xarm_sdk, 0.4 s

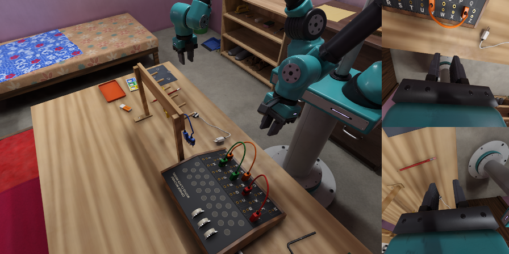R 505 -449 163, 0 0 -100, -99 12 0, 32. L 561 69 163, 30 -4 -95, -13 -99 0, 24. Camera 1038 348 689, -39 -59 -71, -80 60 -5
right.set_servo_cartesian([505.0, -448.7, 162.9, -179.7, 0.0, -96.6])
right.set_gripper_position(291)
left.set_servo_cartesian([560.9, 69.2, 162.8, -179.9, -17.4, -7.3])
left.set_gripper_position(218)

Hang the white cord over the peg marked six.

right.set_servo_cartesian([505.0, -448.5, 162.9, -179.7, 0.0, -96.6])
left.set_servo_cartesian([557.9, 79.3, 158.9, -179.9, -17.3, -7.3])
